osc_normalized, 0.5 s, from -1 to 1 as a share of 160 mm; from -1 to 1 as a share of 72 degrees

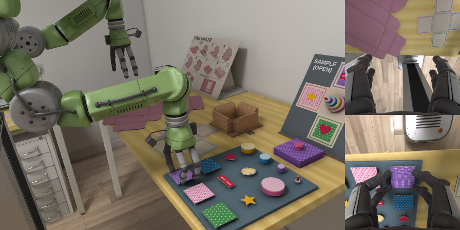R 345 -265 33, 1 0 -100, 4 100 0, 44, tips 18 -32 146, 18 29 146, -18 30 146, -18 -33 147. L 356 152 249, 0 0 -100, 0 -100 0, 126, tips 18 74 147, 18 -74 147, -18 -74 147, -18 74 147. Base. Camera 58 -827 476, 40 83 -39, 87 -48 -10

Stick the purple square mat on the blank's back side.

[0.002, -0.004, 0.034, 0.000, 0.000, 0.000, 0.40, 0.000, 0.026, 0.000, 0.000, -0.050, -0.002, 0.000, -0.036, 0.001, 0.000, 0.043, 0.000, 0.003, -0.002, -0.001, 0.000, 0.000, 0.000, -1.00, 0.000, 0.000, 0.000, 0.000, 0.000, 0.000, 0.000, 0.000, 0.000, 0.000, 0.000, 0.000, 0.000, 0.000, 0.000]
